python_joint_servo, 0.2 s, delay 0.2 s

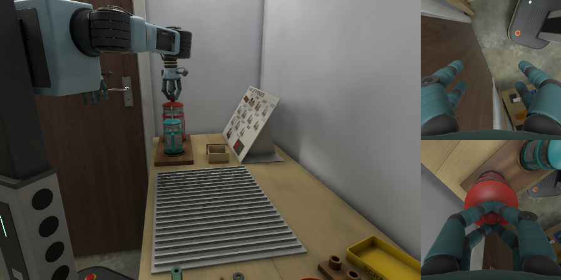R joints 85 11 -86 55 -97 89 49, 586 -67 999, 1 0 -100, -100 9 -1, 0, tips 19 -3 130, 19 6 131, -19 6 130, -19 -4 130. L joints 83 62 -88 126 -96 89 -100, 383 204 999, 0 0 -100, -97 -26 0, 80, tips 19 48 131, 19 -48 131, -19 -48 131, -19 48 131. Torso joints 761. Base. Camera -474 -763 1201, 86 40 -32, 42 -91 -1
right.servo_j([1.475, 0.185, -1.492, 0.952, -1.687, 1.557, 0.851])
right.gripper.move(0.000)
right.move_thumb(0.019, -0.003, 0.130)
right.move_index(0.019, 0.006, 0.131)
right.move_middle(-0.019, 0.006, 0.130)
right.move_ring(-0.019, -0.004, 0.130)
left.servo_j([1.446, 1.079, -1.536, 2.205, -1.667, 1.547, -1.752])
left.gripper.move(0.080)
left.move_thumb(0.019, 0.048, 0.131)
left.move_index(0.019, -0.048, 0.131)
left.move_middle(-0.019, -0.048, 0.131)
left.move_ring(-0.019, 0.048, 0.131)
torso.move(0.761)
base.move(0.000, 0.000, 0.000)

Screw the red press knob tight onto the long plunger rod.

right.servo_j([1.440, 0.170, -1.429, 0.934, -1.750, 1.589, 1.876])
right.move_thumb(0.019, 0.020, 0.114)
right.move_index(0.019, -0.030, 0.103)
right.move_middle(-0.019, -0.028, 0.104)
right.move_ring(-0.019, 0.031, 0.102)
left.servo_j([1.446, 1.079, -1.536, 2.204, -1.666, 1.547, -1.753])
